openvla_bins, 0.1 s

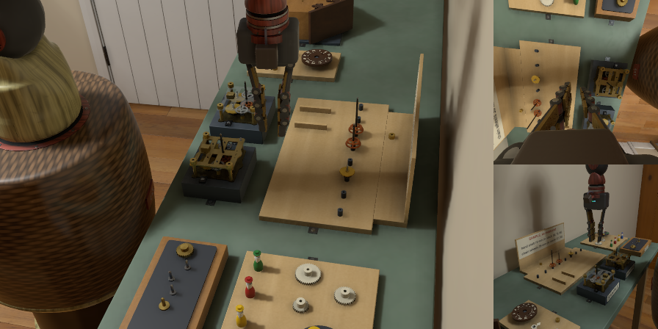R 43 -76 1047, 7 76 64, -99 -2 13, 20. Camera 744, -8 -76 -64

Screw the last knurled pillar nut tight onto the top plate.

148 121 133 126 101 105 38
